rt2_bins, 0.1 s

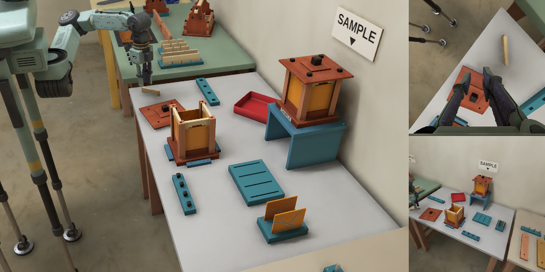R 563 80 120, -1 -1 -100, 78 62 -1, 25. Base. Camera 374 -1323 859, 25 77 -59, 95 -30 2

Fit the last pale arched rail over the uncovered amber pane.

0 135 146 117 127 127 138 202 128 128 128
